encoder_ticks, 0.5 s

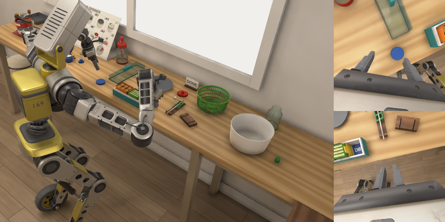R joints 66 59 -51 122 -105 95 39, 436 -229 154, 35 10 -93, 29 -96 0, 18. L joints 47 83 -44 122 -97 77 16, 401 333 107, 31 -12 -94, -37 -93 0, 78. Torso joints 344. Base. Camera -325 -1254 1081, 51 62 -60, 81 -59 8
2798,2718,1470,3437,852,3134,2487,18,2588,2992,1550,3441,941,2926,2227,78,344,0,0,2048

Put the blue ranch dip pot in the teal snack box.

2799,2718,1470,3437,852,3135,2487,18,2539,3191,1515,3404,995,2785,2307,78,344,0,0,2048
